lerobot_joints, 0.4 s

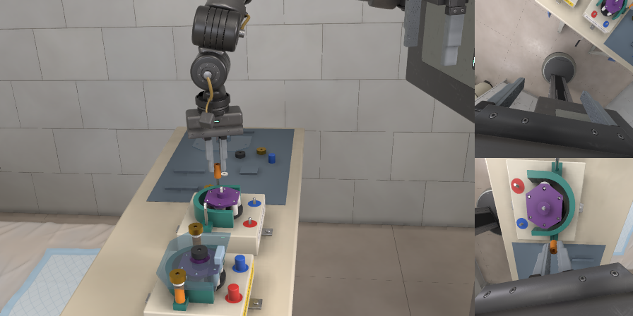R joints 101 13 -116 87 -67 12 -103, 561 -128 118, 0 0 -100, 100 -5 0, 14. L joints 143 27 -83 144 -59 51 -135, 256 142 403, 0 0 -100, 0 -100 0, 110. Torso joints 829. Base. Camera 684 932 623, -14 -90 -42, -98 18 -4
{"right_j1.pos": 101.1, "right_j2.pos": 12.6, "right_j3.pos": -116.5, "right_j4.pos": 87.4, "right_j5.pos": -66.6, "right_j6.pos": 11.7, "right_j7.pos": -102.5, "right_grip.pos": 12, "left_j1.pos": 143.5, "left_j2.pos": 26.9, "left_j3.pos": -82.9, "left_j4.pos": 144.0, "left_j5.pos": -59.2, "left_j6.pos": 50.6, "left_j7.pos": -134.9, "left_grip.pos": 100, "t1.pos": 829.0, "forward.pos": 0.0, "left.pos": 0.0, "turn_left.pos": 0.0}

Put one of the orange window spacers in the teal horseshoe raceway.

{"right_j1.pos": 98.3, "right_j2.pos": 12.0, "right_j3.pos": -117.5, "right_j4.pos": 85.8, "right_j5.pos": -64.9, "right_j6.pos": 9.7, "right_j7.pos": -103.3, "right_grip.pos": 0, "left_j1.pos": 143.5, "left_j2.pos": 26.9, "left_j3.pos": -82.9, "left_j4.pos": 144.0, "left_j5.pos": -59.2, "left_j6.pos": 50.6, "left_j7.pos": -134.8, "left_grip.pos": 100, "t1.pos": 829.0, "forward.pos": 0.0, "left.pos": 0.0, "turn_left.pos": 0.0}
